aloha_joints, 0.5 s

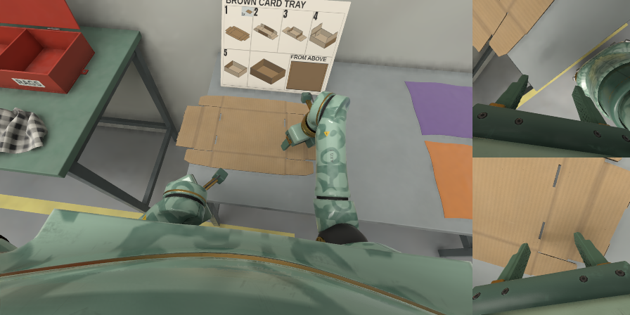R joints 20 -9 -5 92 137 120 115, 479 -144 832, 18 11 -98, 50 -87 -1, 75. L joints -7 19 -45 133 32 -128 35, 259 132 843, 33 10 -94, -77 -55 -33, 76. Torso joints 383. Base. Head 7 63. Camera 113 7 1400, 45 5 -89, 12 -99 0
[-0.118, 0.335, -0.794, 2.315, 0.552, -2.229, 0.612, 0.69, 0.351, -0.152, -0.079, 1.611, 2.394, 2.092, 2.006, 0.68, 0.383, 0.000, 0.000, 0.000, 0.120, 1.099]

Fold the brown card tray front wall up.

[-0.290, 0.285, -0.673, 2.358, 0.337, -2.038, 0.271, 0.69, 0.376, -0.166, -0.097, 1.553, 2.446, 2.022, 2.029, 0.68, 0.384, 0.000, 0.000, 0.000, 0.120, 1.099]
